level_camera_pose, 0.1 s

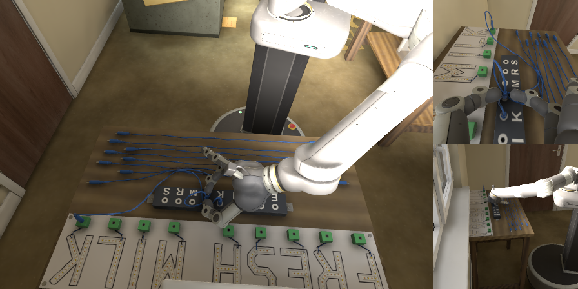R -20 588 253, -79 61 4, 6 1 100, 15, tips 0 -20 158, 30 122 159, 0 18 160, -30 123 158. Base. Camera 645, 1 82 58, 100 -2 0
R495647313421561504506501600015t500500500i500500500m500500500r500500500 B500500500

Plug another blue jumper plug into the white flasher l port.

R494647313t500499500i500504497r500502498
